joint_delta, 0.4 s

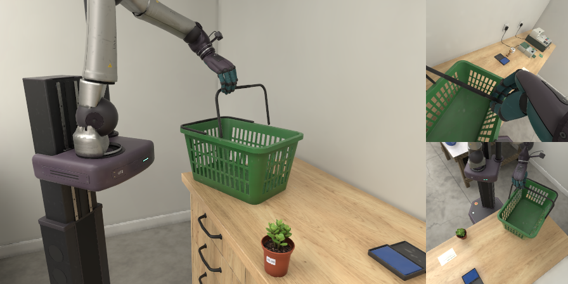R joints -34 9 40 99 -48 69 117, 324 386 400, 10 27 -96, 93 -37 0, 3, tips 16 39 123, 21 57 125, 4 57 124, -13 57 122, -28 59 109. Torso joints 841. Camera 713 -664 527, -38 88 -28, 92 40 0

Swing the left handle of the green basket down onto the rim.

R573509452496500415414497t501506498i500495498m500499500r500496500l501497500
